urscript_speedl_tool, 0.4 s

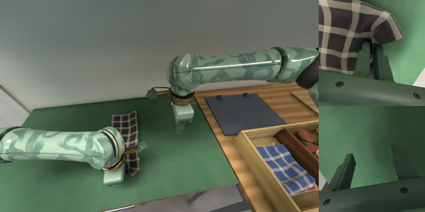R 61 368 269, 0 100 0, -16 0 99, 57. L -130 478 144, -2 100 6, 17 6 -98, 8. Base. Head -10 46. Camera 491, 0 72 70, 100 0 0

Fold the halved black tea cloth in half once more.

speedl(in_tool([0.000, 0.000, 0.000, 0.00, 0.00, 0.00]), a=5) # right
rq_move(123) # right
speedl(in_tool([-0.001, -0.007, 0.000, 0.00, 0.00, 0.00]), a=5) # left
rq_move(240) # left
set_base([0.000, 0.000, 0.000])
set_head([0.00, 0.00])
